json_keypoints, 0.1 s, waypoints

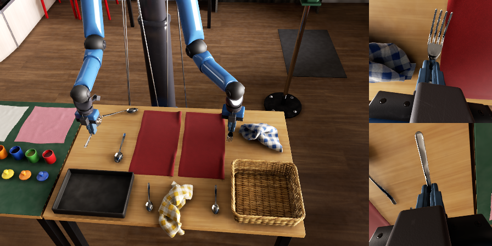R 549 -127 71, 1 0 -100, 2 -100 0, 6. L 406 504 64, 0 1 -100, -2 -100 -1, 7. Base. Camera 1445 548 1156, -68 -17 -72, -22 98 -3
{"right": {"points": [548.5, -127.1, 190.6, 548.9, -113.9, 70.6, 549.4, -140.3, 70.6]}, "left": {"points": [405.1, 503.5, 184.4, 405.4, 490.9, 64.4, 405.8, 517.4, 64.5]}, "base": [0.0, 0.0, 0.000]}

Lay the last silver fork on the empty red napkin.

{"right": {"points": [529.5, -87.1, 190.8, 531.4, -77.6, 70.8, 527.7, -97.2, 70.8]}, "left": {"points": [403.5, 487.2, 186.4, 401.8, 477.0, 66.4, 406.1, 496.9, 66.4]}}
